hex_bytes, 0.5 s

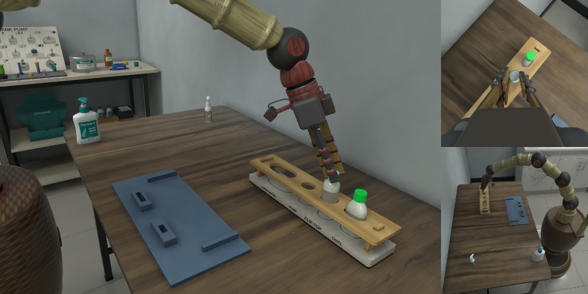R 252 326 603, 43 89 -13, -28 -1 -96, 22. Base. Camera 465, 1 41 91, 100 -2 0

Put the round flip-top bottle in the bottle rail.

7867F78FE800800800DEA800800800
